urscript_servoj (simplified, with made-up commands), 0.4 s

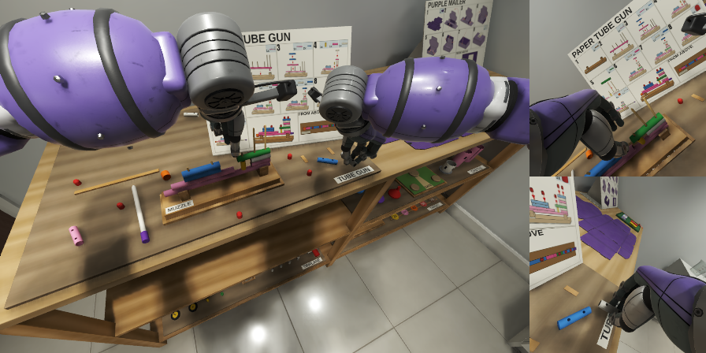R joints 114 58 -93 111 58 -110 133, 486 -332 62, 0 0 -100, 12 -99 0, 9, tips 15 35 124, 24 58 126, 7 59 125, -10 40 64. L joints 121 17 -86 107 54 -94 88, 518 -44 147, 1 1 -100, -100 -1 -1, 27, tips 15 -25 124, 23 -67 125, 6 -68 125, -10 -41 64. Torso joints 373. Base. Head -15 49. Camera 179 -21 429, 63 -17 -75, -26 -97 0
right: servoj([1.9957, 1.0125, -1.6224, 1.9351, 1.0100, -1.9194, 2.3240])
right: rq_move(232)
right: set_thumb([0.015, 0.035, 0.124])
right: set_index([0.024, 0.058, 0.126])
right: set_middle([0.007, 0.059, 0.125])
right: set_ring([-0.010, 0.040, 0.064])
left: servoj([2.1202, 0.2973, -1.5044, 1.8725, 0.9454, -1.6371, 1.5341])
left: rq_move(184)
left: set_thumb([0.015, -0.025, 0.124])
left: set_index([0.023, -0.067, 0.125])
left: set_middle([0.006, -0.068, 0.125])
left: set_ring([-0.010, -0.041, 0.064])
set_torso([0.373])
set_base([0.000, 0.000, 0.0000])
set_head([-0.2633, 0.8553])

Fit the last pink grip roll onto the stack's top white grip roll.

right: servoj([2.1284, 0.9676, -1.6136, 2.0940, 1.0006, -1.8551, 2.0228])
right: rq_move(255)
right: set_thumb([0.016, 0.046, 0.120])
right: set_index([0.023, 0.052, 0.123])
right: set_middle([0.006, 0.052, 0.122])
right: set_ring([-0.010, 0.040, 0.060])
left: servoj([2.1032, 0.7714, -1.4651, 2.1266, 1.0571, -1.3348, 1.0761])
left: rq_move(182)
left: set_index([0.023, -0.068, 0.125])
left: set_middle([0.006, -0.067, 0.125])
left: set_ring([-0.010, -0.041, 0.065])
set_head([-0.2616, 0.8542])
